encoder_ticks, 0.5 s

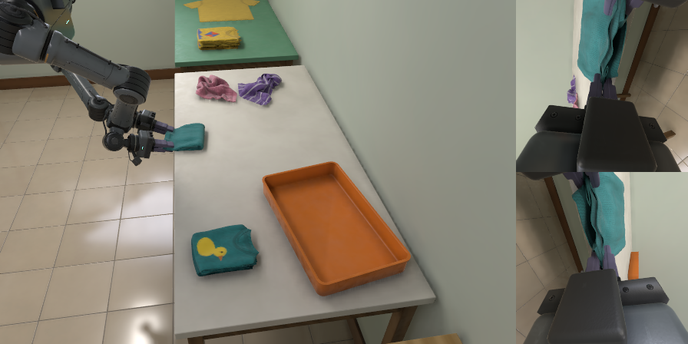R joints 58 -6 -147 88 -73 -103 128, 370 -42 10, 92 22 -34, 34 2 94, 9. L joints -20 16 -49 95 42 -2 -77, 366 70 11, 93 -13 -34, -34 -1 -94, 7. Torso joints 488. Base. Camera 561 -1361 933, 9 77 -63, 99 -11 0
2705,1980,373,3044,1217,879,3501,9,1822,2225,1487,3127,2525,2029,1172,7,488,0,0,2048

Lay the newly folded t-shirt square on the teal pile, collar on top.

2720,1987,385,3070,1208,891,3498,4,1819,2230,1488,3148,2523,2004,1163,5,488,0,0,2048
